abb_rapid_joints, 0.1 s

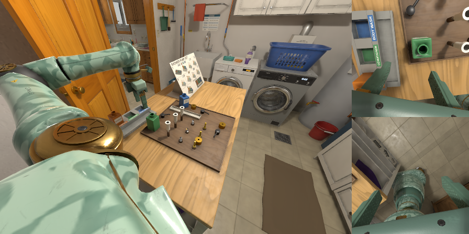R joints 128 32 -98 106 151 -110 108, 432 -115 260, 0 0 -100, 0 -100 0, 110. L joints 82 116 -67 114 135 -110 39, 271 566 183, 7 1 -100, 6 -100 -1, 70. Torso joints 303. Base. Head 55 39. Camera 129 70 489, 45 63 -63, 82 -57 0
T_ROB_R: MoveAbsJ [127.5,31.9,-98.1,106.3,151.1,-110.4,108.5], vmax, fine, tool0;
T_ROB_R: g_MoveTo 110.0;
T_ROB_L: MoveAbsJ [82.1,115.7,-67.0,113.8,134.8,-110.2,39.1], vmax, fine, tool0;
T_ROB_L: g_MoveTo 69.9;
Set_torso [302.6];
Set_base [0.0,0.0,0.0];
Set_head [54.9,39.2];

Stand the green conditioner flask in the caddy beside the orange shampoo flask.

T_ROB_R: MoveAbsJ [127.3,31.9,-98.1,106.3,150.9,-110.3,108.4], vmax, fine, tool0;
T_ROB_L: MoveAbsJ [77.9,112.0,-64.8,114.4,133.6,-110.0,52.8], vmax, fine, tool0;
Set_base [0.0,0.1,0.0];
